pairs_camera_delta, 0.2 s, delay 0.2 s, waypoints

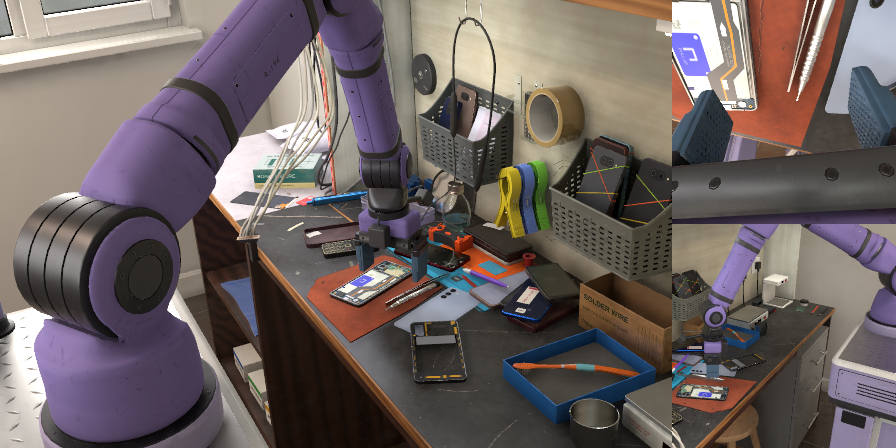R 99 74 1451, 9 91 41, 85 15 -50, 94. Camera 746, -9 -91 -42

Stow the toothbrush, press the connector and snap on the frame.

position x=+28 y=+41 z=-88 rotation rx=-1.0 ry=-12.1 rz=-5.5
